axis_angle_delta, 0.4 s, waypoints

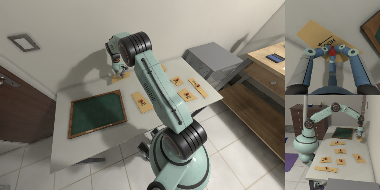R 601 -117 77, 1 0 -100, 21 98 0, 9, tips 0 -13 146, 11 7 146, -10 6 146. Base. Camera 25 161 680, 40 -38 -83, -69 -72 0

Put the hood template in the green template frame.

position: -4.4 5.6 1.0; rotation: 0.01 0.01 -1.00 27.6; gripper: 2.3; thumb: 0.0 2.5 -1.7; index: -3.1 -1.8 -2.6; middle: 3.0 -1.8 -2.6
base: 0.0 -0.1 0.0
